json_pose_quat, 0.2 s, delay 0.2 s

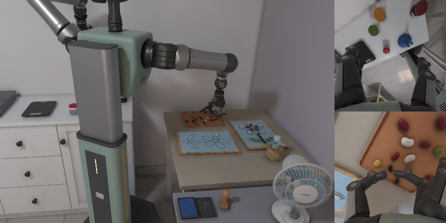R 580 -366 30, 0 4 -100, 27 96 4, 13, tips 0 -16 129, 23 102 129, 0 14 131, -23 102 129. L 342 443 427, 0 0 -100, 0 -100 0, 126, tips 0 76 145, 23 -74 147, 0 -74 147, -23 -74 147. Base. Camera -989 -733 839, 82 37 -44, 42 -91 1
{"right": {"position": [0.580, -0.366, 0.030], "rotation": [0.003, -0.138, -0.990, -0.018], "gripper": 0.013, "thumb": [0.000, -0.016, 0.129], "index": [0.023, 0.102, 0.129], "middle": [0.000, 0.014, 0.131], "ring": [-0.023, 0.102, 0.129]}, "left": {"position": [0.342, 0.443, 0.427], "rotation": [0.000, 1.000, 0.000, -0.002], "gripper": 0.126, "thumb": [0.000, 0.076, 0.145], "index": [0.023, -0.074, 0.147], "middle": [0.000, -0.074, 0.147], "ring": [-0.023, -0.074, 0.147]}, "base": [0.000, 0.000, 0.000]}

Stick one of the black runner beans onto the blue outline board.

{"right": {"position": [0.586, -0.364, 0.029], "rotation": [-0.001, -0.147, -0.989, -0.015], "index": [0.023, 0.103, 0.129]}, "left": {"position": [0.341, 0.443, 0.427], "rotation": [0.001, 1.000, 0.000, -0.001]}}
